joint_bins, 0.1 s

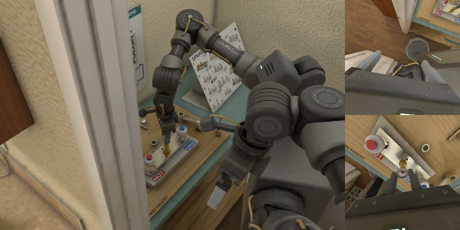R joints 108 31 -113 124 -70 6 152, 438 -210 153, 0 0 -100, 48 -88 0, 32. L joints 14 143 67 130 -71 78 160, 195 243 554, 21 2 -98, -36 -93 -10, 110. Torso joints 754. Base. Camera 217 658 1129, 16 -70 -69, -98 -21 0

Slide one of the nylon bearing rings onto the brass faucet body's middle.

128 128 128 128 128 128 128 53 128 128 128 128 128 128 128 255 128 128 128 128
